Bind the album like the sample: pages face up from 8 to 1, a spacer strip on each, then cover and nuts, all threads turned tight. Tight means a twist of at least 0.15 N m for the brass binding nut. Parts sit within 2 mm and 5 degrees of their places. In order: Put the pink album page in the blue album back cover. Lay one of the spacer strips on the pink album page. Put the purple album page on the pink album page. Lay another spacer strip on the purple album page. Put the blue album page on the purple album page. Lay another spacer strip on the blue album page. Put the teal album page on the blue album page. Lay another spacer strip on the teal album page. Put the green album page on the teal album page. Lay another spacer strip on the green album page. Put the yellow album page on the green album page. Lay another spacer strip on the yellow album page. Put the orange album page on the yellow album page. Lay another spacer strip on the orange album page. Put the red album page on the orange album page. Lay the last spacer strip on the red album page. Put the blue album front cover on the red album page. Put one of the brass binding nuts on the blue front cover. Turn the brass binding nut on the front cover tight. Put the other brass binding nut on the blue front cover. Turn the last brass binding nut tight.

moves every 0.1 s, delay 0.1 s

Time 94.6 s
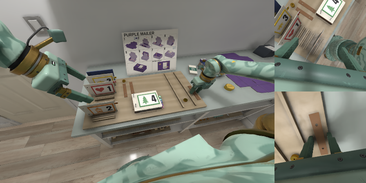C551 R594623347500600500598500520026e627541288 L454564305540588525552500415110e378517245 E479551

hold
R500499500
R500496500
R498491500
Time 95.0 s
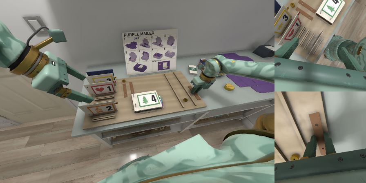C551 R594623347500600500598500520021e627541288 L454564305540588525552500415110e378517245 E479551

R490485498500500501500
R480480495500500503500
R466479492500501504500
R453482489499501505500
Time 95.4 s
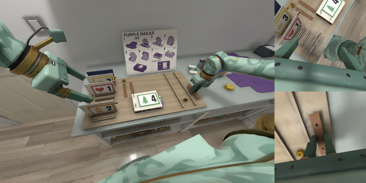C551 R588617346498600500598502519021e627540288 L454564305540588525552500415110e378517245 E479551

R444486487499501505500
R441489487499501505500
R440490486499501505500
R440490486499501504500
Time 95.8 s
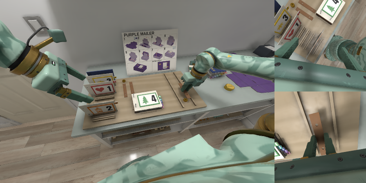C551 R565611341492600499598508518021e623544295 L454564305540588525552500415110e378517245 E479551

R440491486499501503500
R440491486e473512533
R441490486
R442490486500500499500
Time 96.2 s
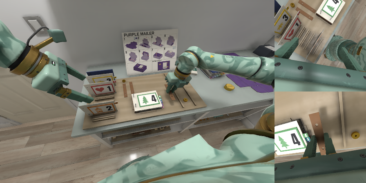C551 R541607335489599499598511516021e612549308 L454564305540588525552500415110e378517245 E479551

R442491485500500498500
R441491485500499497500
R442491486500498496500
R443492486500498496500
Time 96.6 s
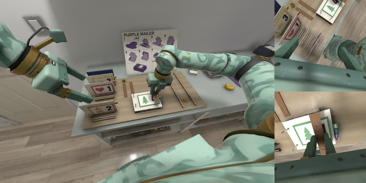C551 R517603329493600500598507517021e590553323 L454564305540588525552500415110e378517245 E479551

R450496487500499496500
R460501490500499496500
R475504493
R488504497
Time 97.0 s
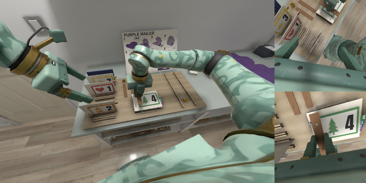C551 R498603325500600500598500519021e570553330 L454564305540588525552500415110e378517245 E479551

R496503499
hold
hold
hold
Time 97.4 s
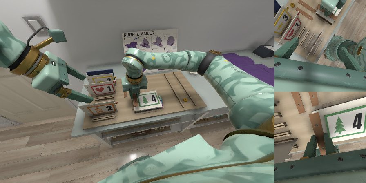C551 R496604324499600500598501519021e569554330 L454564305540588525552500415110e378517245 E479551

R501502499
R501504499501499500500
R500506499
R499508499501499501500
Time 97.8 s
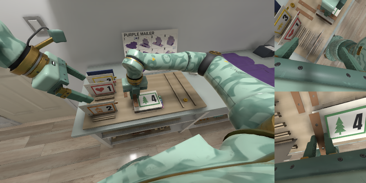C551 R496605324499600501598501520021e569555330 L454564305540588525552500415110e378517245 E479551

R500509500501500501500
R500509500
R500512500
R500515499
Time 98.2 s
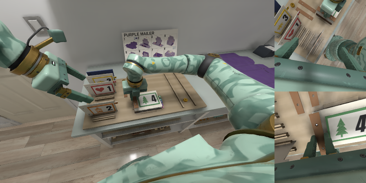C551 R496610324498600501598501520021e569557329 L454564305540588525552500415110e378517245 E479551

R501515500
R501511500
R500506499
hold
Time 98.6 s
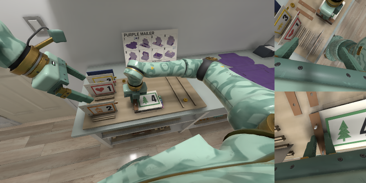C551 R496615324498600501598501520021e570560328 L454564305540588525552500415110e378517245 E479551

hold
hold
R500499500500500500510
R500499500500500500508
hold
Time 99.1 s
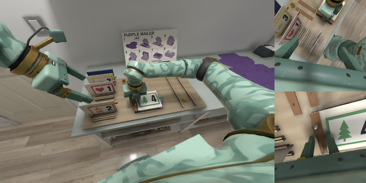C551 R496615324498600502598501520030e569560328 L454564305540588525552500415110e378517245 E479551

hold
R501496499
R500489499
R498482502501497502500
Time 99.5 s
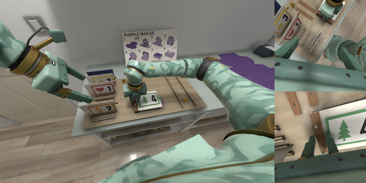C551 R496613324498600502598501520029e570559328 L454564305540588525552500415110e378517245 E479551

R495476507503493504500
R491478514507487509500
R486484522510480515500
R482491527513474519500
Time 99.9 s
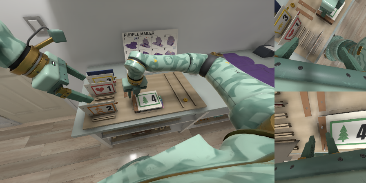C551 R492605330485599508592511538029e573556329 L454564305540588525552500415110e378517245 E479551

R480494530514471521500
R479496530515471522500
R479496530516471522500
R480496529517471523500
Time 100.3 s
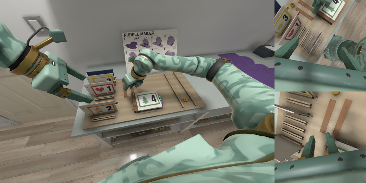C551 R483603341452587513562523575029e581561325 L454564305540588525552500415110e378517245 E479551

R480496528517471523500
R481496528516472523500
R482497527516473522500
R483498526517473521500
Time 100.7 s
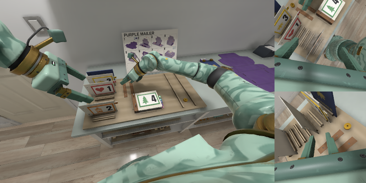C551 R474601352424565503518518597029e583568322 L454564305540588525552500415110e378517245 E479551

R484499524516474520500
R486498520514478518500
R490498514511484514500
R495499507507491509500
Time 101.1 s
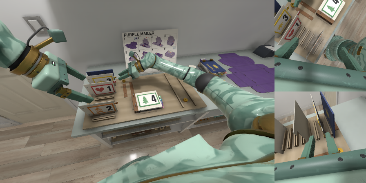C551 R468600360412545486484500599029e573574322 L454564305540588525552500415110e378517245 E479551

R498499502503496504500
hold
hold
R500500500
hold
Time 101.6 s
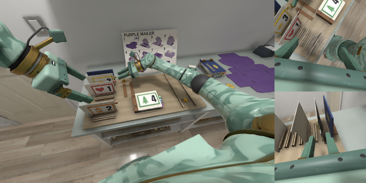C551 R468600361411542483480497598029e571575322 L454564305540588525552500415110e378517245 E479551

hold
R497501499501500500492
R492504498
R485507497500500499500
R480509497
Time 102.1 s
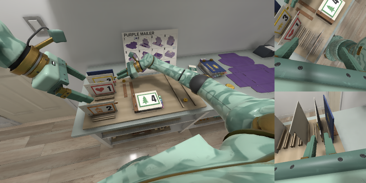C551 R464602361411542484480496598021e569576322 L454564305540588525552500415110e378517245 E479551

R476510496
R477510496
R483508496
R489505498
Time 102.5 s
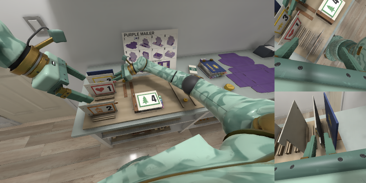C551 R455606359411543483480496598021e561577322 L454564305540588525552500415110e378517245 E479551

hold
R499500499
hold
hold
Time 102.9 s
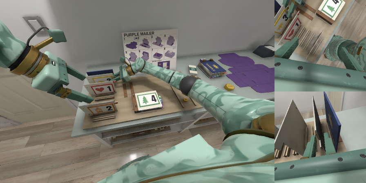C551 R454607359411543484480496598021e560578322 L454564305540588525552500415110e378517245 E479551

R500499500500500500479
hold
hold
hold
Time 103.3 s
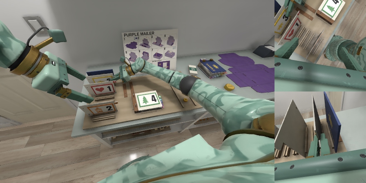C551 R454607359411543483480496598005e559577322 L454564305540588525552500415110e378517245 E479551

hold
R502494500
R505488500
R512477502
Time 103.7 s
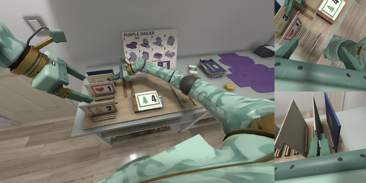C551 R455605359411543483479497598005e561576322 L454564305540588525552500415110e378517245 E479551

R521469504500501501500
R531462506
R538462507500500501500
R545469508
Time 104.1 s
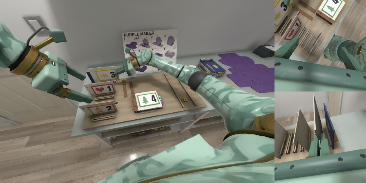C551 R467591362411543484481496598005e572571324 L454564305540588525552500415110e378517245 E479551

R550477509
R555487509
R556494508498499500500
R552500501492500498500
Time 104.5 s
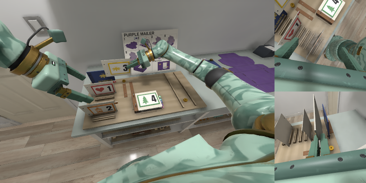C551 R488585366411542484481497598005e587566321 L454564305540588525552500415110e378517245 E479551

R544503493485500496500
R534507483476501494500
R527509475469501492500
R523509470464501491500
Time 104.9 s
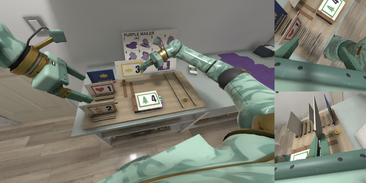C551 R504587360414543472484529594005e595564317 L454564305540588525552500415110e378517245 E479551

R522509469463501491500
R521509468462502491500
R521509468462502491500
R521508469462502491500
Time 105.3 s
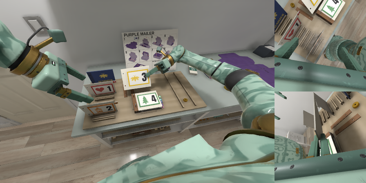C551 R513591347418535454494574567005e600564314 L454564305540588525552500415110e378517245 E479551

R521508469462501491500
R521508470463501491500
R519508472465501492500
R516510477472501493500
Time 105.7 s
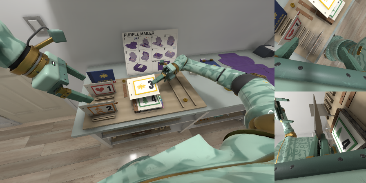C551 R521594336421519442508598521005e605565309 L454564305540588525552500415110e378517245 E479551

R511511483480501495500
R506510491489501497500
R503508496495500499500
hold
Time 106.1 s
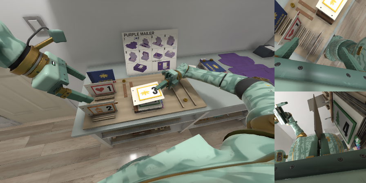C551 R524598331421511440513599501005e606567307 L454564305540588525552500415110e378517245 E479551

hold
hold
R500502499
R500505499
R500508499499499500500
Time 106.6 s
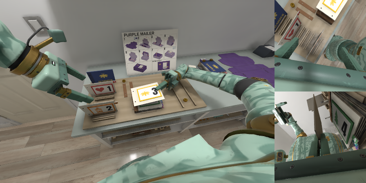C551 R525599331421511439513599501005e606568308 L454564305540588525552500415110e378517245 E479551

R500509499
R500509499
R501509499
R501513499
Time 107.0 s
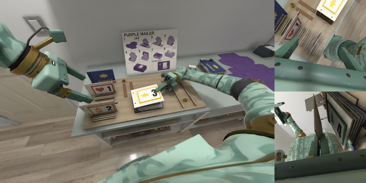C551 R524602331422510439513599500005e604569308 L454564305540588525552500415110e378517245 E479551

R500516499
R500514499
R500510500
R500506500
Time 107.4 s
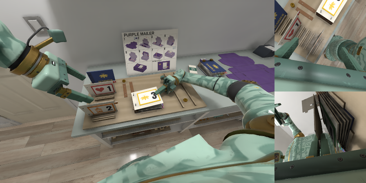C551 R525608331422510439513599500005e602572308 L454564305540588525552500415110e378517245 E479551

hold
hold
R500499499
R500499499500500500511
hold
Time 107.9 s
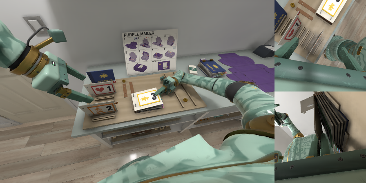C551 R525609331422511439513599500005e602572308 L454564305540588525552500415110e378517245 E479551

hold
hold
R501499500
R503500500501500499500
R507500501
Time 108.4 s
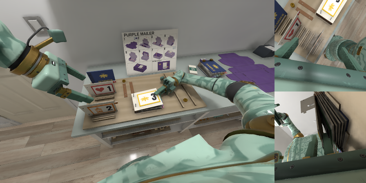C551 R525609331422511439513599500016e602572308 L454564305540588525552500415110e378517245 E479551

R513500502501500498500
R520499504
R526496506500500498500
R528493506
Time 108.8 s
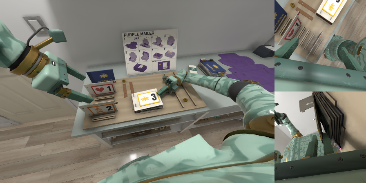C551 R531609332422513439515599502016e605570307 L454564305540588525552500415110e378517245 E479551

R525487506501500497500
R517483507503500494500
R497486510507501486500
R477493513511502478500
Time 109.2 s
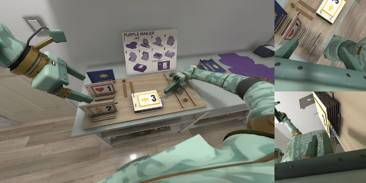C551 R540604336423521440523597504016e609564307 L454564305540588525552500415110e378517245 E479551

R461500515515503471500
R452504517517505467500e484485520
R448506519519507466500
R447507520520508466500
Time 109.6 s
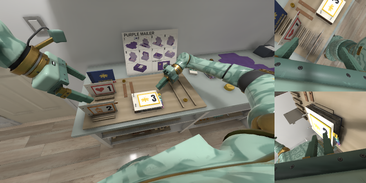C551 R523605342439563453561576522016e602558315 L454564305540588525552500415110e378517245 E479551

R447509520520509467500
R447511520519510467500
R449514519518511469500
R453516518516511471500
